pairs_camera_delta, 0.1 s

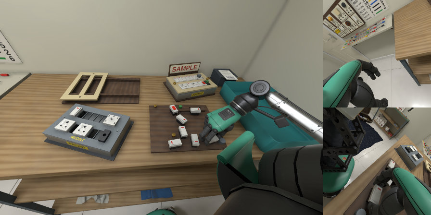R 192 119 476, -8 73 68, -94 18 -30, 41, tips 15 19 124, 24 75 125, 6 75 125, -10 40 63, -21 40 56. L -651 199 63, -8 72 69, 57 60 -56, 55, tips 15 -12 124, 24 -81 126, 6 -82 125, -10 -40 66, -21 -39 60. Base. Head -35 37. Camera 435, 8 -72 -68

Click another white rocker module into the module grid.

R: position x=+2 y=-16 z=-15 grip=-15 thumb thumb_x=+1 thumb_y=+12 thumb_z=-2 index index_x=-1 index_y=-7 index_z=-1 middle middle_x=+0 middle_y=-7 middle_z=-1 ring ring_x=+0 ring_y=+0 ring_z=-2 little little_x=+0 little_y=+0 little_z=-2 | L: position x=+0 y=+0 z=+0 grip=+1 thumb thumb_x=+0 thumb_y=+1 thumb_z=+0 middle middle_x=+0 middle_y=-1 middle_z=+0 ring ring_x=+0 ring_y=+0 ring_z=+0 little little_x=+0 little_y=+0 little_z=+0 | base forward=+0 left=+0 turn_left=+0.0
